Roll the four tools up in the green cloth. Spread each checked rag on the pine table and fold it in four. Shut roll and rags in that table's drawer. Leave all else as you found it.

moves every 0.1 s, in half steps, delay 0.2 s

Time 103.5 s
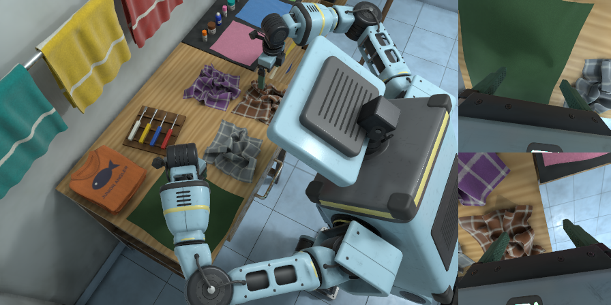C562 R531743456499600500551500586110e605699474 L468742341500600499551500586110e485697267

hold
E510496
E534485
E567470
E598455
E618447
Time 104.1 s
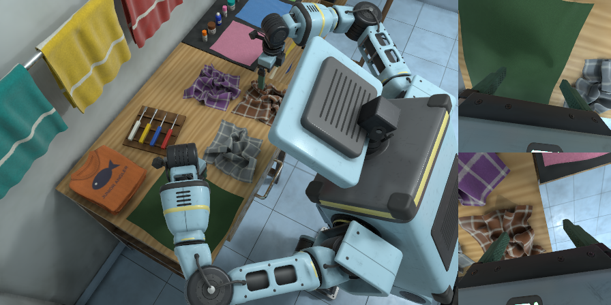C562 R531743456499600500551500586110e605699474 L468742341500600499551500586110e484697267

E621446
E606452
E577465
hold
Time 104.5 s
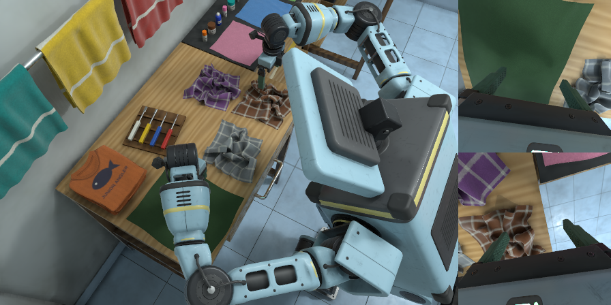C562 R531743455499600500551500586110e605699474 L468742341500600499551500586110e485697267

hold
hold
hold
hold
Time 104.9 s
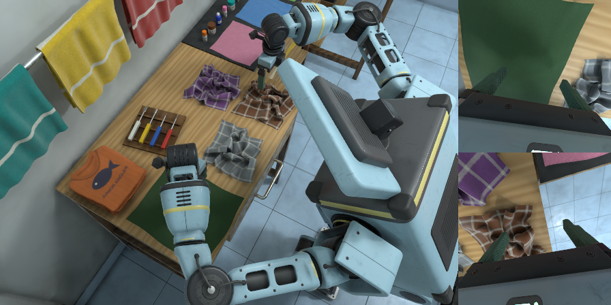C562 R531743456499600500551500586110e605699474 L468742341500600499551500586110e485697267

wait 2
R502498501500486500497 L500500500500512500495
R503498499500470500493 L501498498500526500490
R505496498500466500500 L499496496500532500500
R508494496500466500497 L499494496500530500495
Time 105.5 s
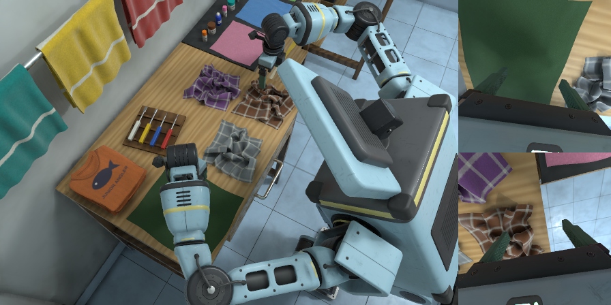C562 R531743455499600500538500592103e605700474 L468742340500600499562500579100e484698267

R510492495500466500500 L500492494500530500500
R512490496500466500497 L498490493500530500495
R515488495500466500500 L499488491500530500500
R515488493500466500496 L499488491500530500495
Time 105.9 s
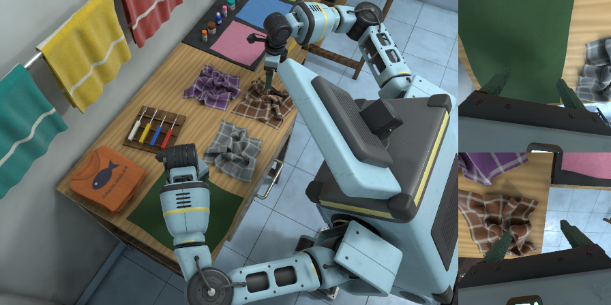C562 R534741454499600500513500599097e607700475 L467740339500600500578500563090e485698266

R515486493500466500500e509492503 L500488489500530500500
R517484493501466498497e513486500 L500488489500530500495
R520484492501466498500e512494502 L500486489500530500500
R520484492498466499497e512498502 L500484489499530502495
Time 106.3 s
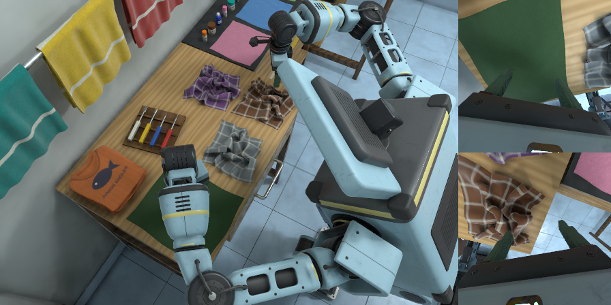C562 R537738453499600500490500600090e609698475 L467738337500600500589500545080e485698264

R518486491498466499500 L498484489499530502500e505488493
R518484491500468500496 L498486489500530500495
R520484492500466500500 L500486489500530500500
R517484493500466500497 L500488489500530500495
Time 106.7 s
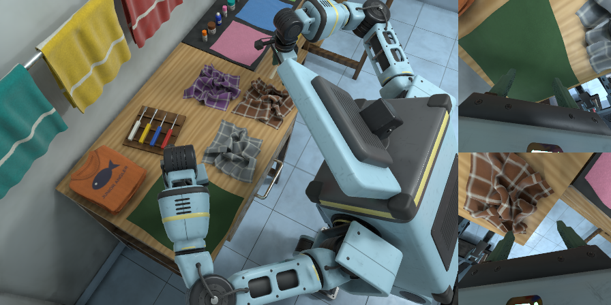C562 R542734451499600500462500592083e612698476 L467734334500600500598500521070e486696262

R517486493500466500500 L499486491500530500500
R515488493501466498497 L499488491500530500495
R515488493501466498500 L499488491500530500500
R513490494500466500496 L499490491500530500495
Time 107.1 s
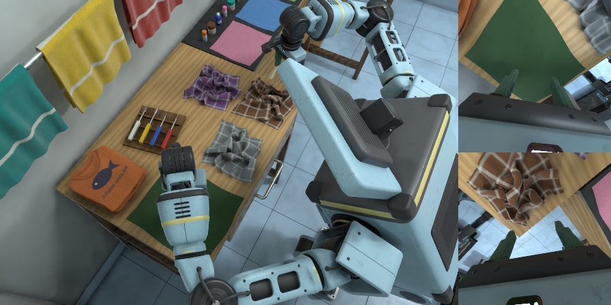C562 R545731449500600500439500579077e614698476 L467731332500600500600500497060e486696261

R510492495500468500500 L500492494500530500500
R508492496500468500497 L499494496500530500495
R507494498500466500500e506496500 L499496497500530500500
R504498499498468499500 L499498497500526500500e501498498
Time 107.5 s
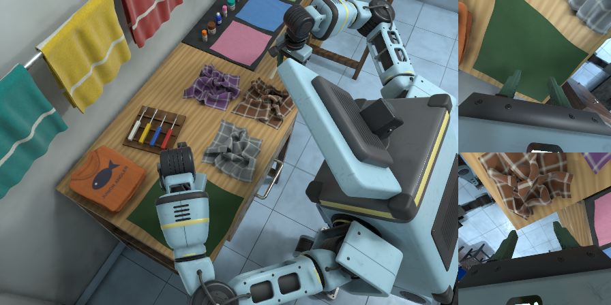C562 R547729448500600500421500561070e615698476 L467729331500600500597500474050e487697260

R503498499498480499500 L501498498500516500500
R500500500 L500500500
hold
hold
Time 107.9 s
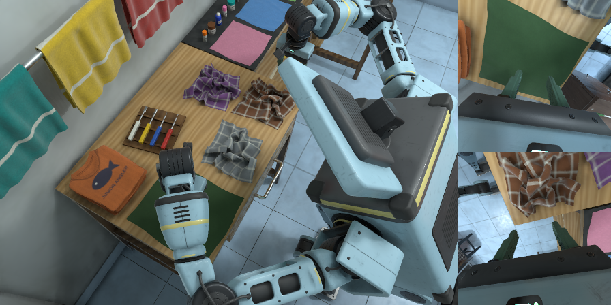C562 R548729448500600500414500551070e616697476 L467729331500600500594500465050e487697260

E498501
E482505
E453512
E419520
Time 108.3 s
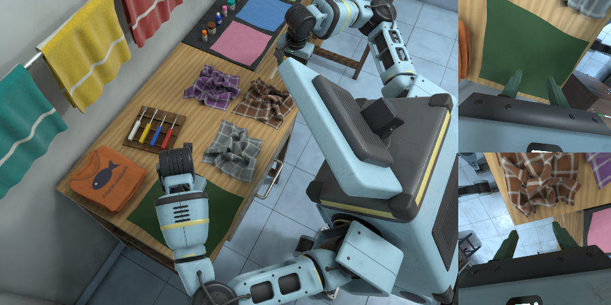C562 R548729448500600500414500551070e616697476 L467729331500600500594500465050e487697260

E394526
E384529
E393527
E420520
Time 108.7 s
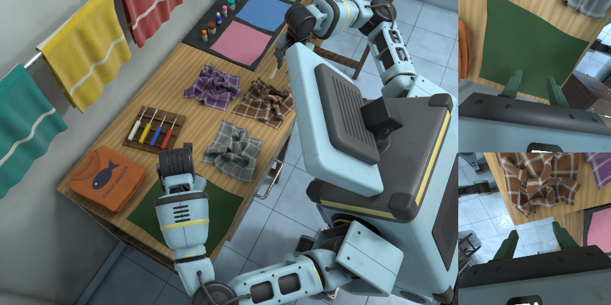C562 R548729448500600500414500551070e616697476 L467729331500600500594500465050e487697260

E454511
hold
hold
hold
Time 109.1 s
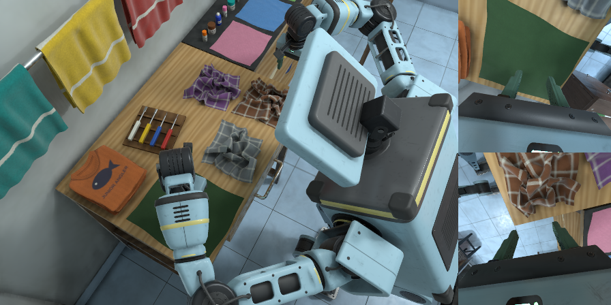C562 R548729448500600500414500551070e616697476 L467729331500600500594500465050e487697260

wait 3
B503501500
B513503500
B527507500
B541511500
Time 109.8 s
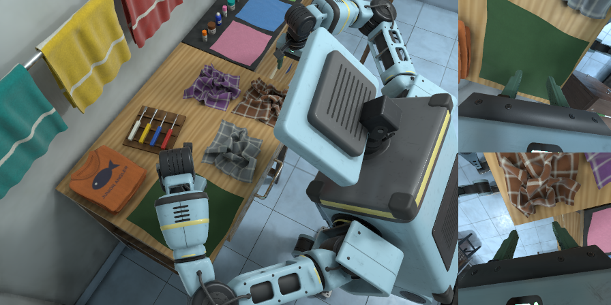C562 R547729449500600500414500551070e614697477 L465728331500600500594500465050e485697260

B549513500
B549512500
B541510500
B528507500
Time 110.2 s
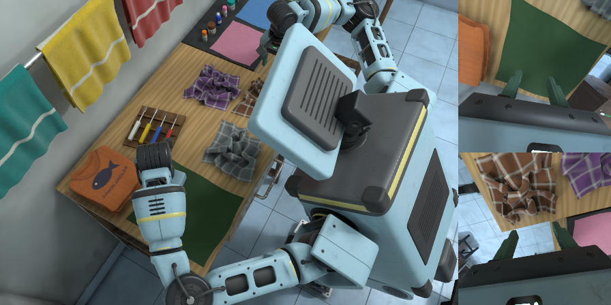C562 R526729455500600500414500551070e594697483 L445729337500600500594500465050e465697266

B512504499
hold
hold
hold
